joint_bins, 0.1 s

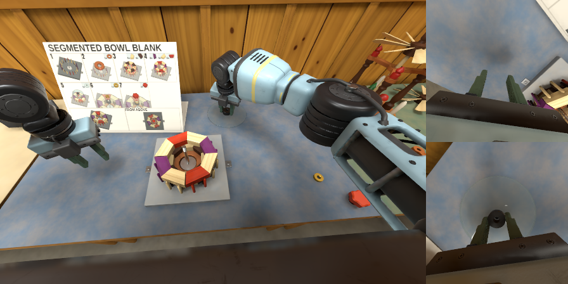R joints 115 4 -92 44 77 -80 -110, 698 -98 23, 18 -10 -98, -48 -88 0, 35. L joints 126 65 -96 119 92 -88 -104, 447 308 91, 0 0 -100, 38 -93 0, 43. Torso joints 353. Base. Head -4 53. Camera 207 -5 456, 60 -4 -80, -7 -100 0

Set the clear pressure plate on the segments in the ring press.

131 129 129 131 129 125 129 0 128 128 128 128 128 128 128 100 128 128 128 128 128 128
